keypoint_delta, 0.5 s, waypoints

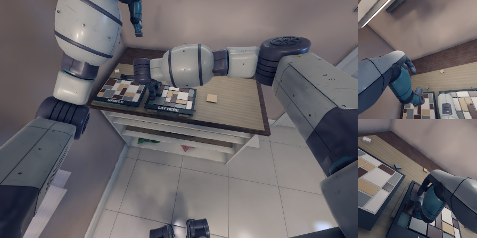R -127 565 556, 1 100 0, 20 0 98, 10, tips 24 36 133, 26 77 135, 8 55 79. L -161 279 620, 0 100 0, 16 0 -99, 33, tips 23 -22 138, 24 -95 140, 9 -54 93. Base. Camera 615, 0 84 55, 100 0 0

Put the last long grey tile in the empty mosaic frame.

R499503499502500509497500489t501506497i501493497m500500500 L501500500500500496499500505t500500500i500500500m500500500
